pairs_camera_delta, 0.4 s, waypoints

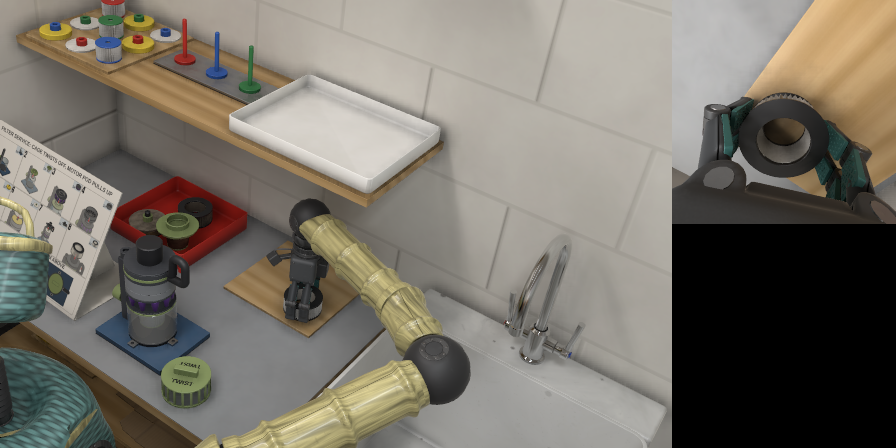R -76 177 1862, -9 81 58, 21 -55 81, 84. Base. Camera 1261, 10 -81 -58

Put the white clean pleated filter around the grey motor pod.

position x=-108 y=-47 z=-106 rotation rx=+0.1 ry=+0.2 rz=-0.2 grip=-3 | base forward=+0 left=+0 turn_left=+0.0
